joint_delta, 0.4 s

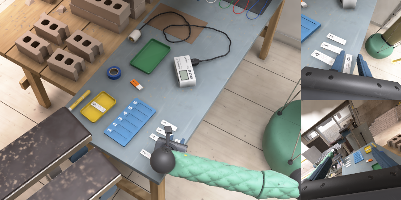R joints -8 82 20 133 62 -21 -133, 671 -387 317, 86 51 -7, 47 -83 -30, 110. L joints 66 21 -52 63 -72 106 -87, 894 69 42, -50 -58 -65, -76 65 0, 35. Torso joints 548. Camera 1200 737 1424, -17 -53 -83, -94 34 -3

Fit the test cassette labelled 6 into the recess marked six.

R500499501500500499499500 L500498500499499499500500
